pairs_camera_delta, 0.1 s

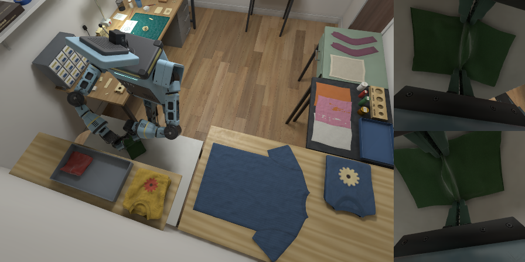R -548 125 1498, 13 42 90, 50 75 -42, 4. L -457 66 1519, 0 48 88, -49 -76 42, 4. Base. Camera 1382, -7 -45 -89

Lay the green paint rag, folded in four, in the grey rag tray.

R: position x=-2 y=-14 z=-28 rotation rx=+0.4 ry=+0.6 rz=+0.3 grip=+2 | L: position x=-2 y=-14 z=-30 rotation rx=+0.1 ry=+0.0 rz=-0.1 grip=+2 | base forward=+0 left=+0 turn_left=+0.0
